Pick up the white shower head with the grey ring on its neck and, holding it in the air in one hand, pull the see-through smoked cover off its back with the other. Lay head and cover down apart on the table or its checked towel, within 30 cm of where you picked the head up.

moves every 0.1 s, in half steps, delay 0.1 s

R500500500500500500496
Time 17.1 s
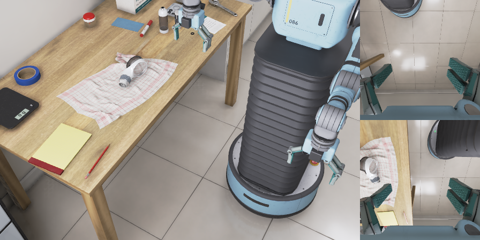C547 R507728558500600500586500449120e506662617 L594745422500600500586500448120e624706472

R483500493495498503500
R454500482488494508492
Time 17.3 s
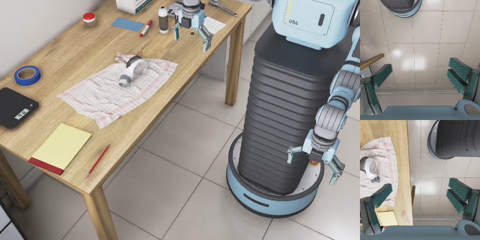C547 R507728558500600500586500449117e506662617 L594745422500600500586500448120e624706472

R427502473485492514500
R409504472485490516495
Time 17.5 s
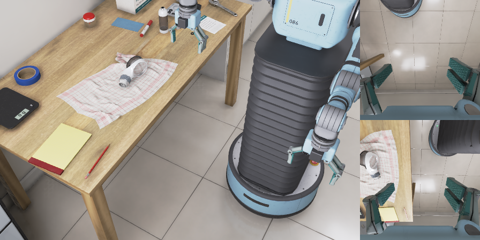C547 R501728555497600495587500451112e505666618 L594745422500600500586500448120e624706472

R399504477484490520500
R393506484484492522494 L502500500
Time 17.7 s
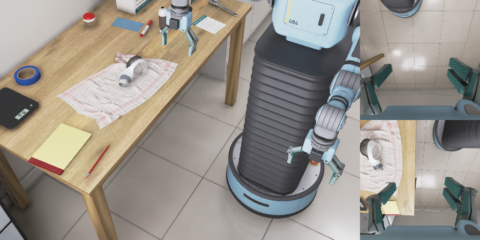C547 R491729553493599490589502454106e505668618 L594745422500600500586500448120e624706472

R387512495488494524500
R377522507494494525493e492576497
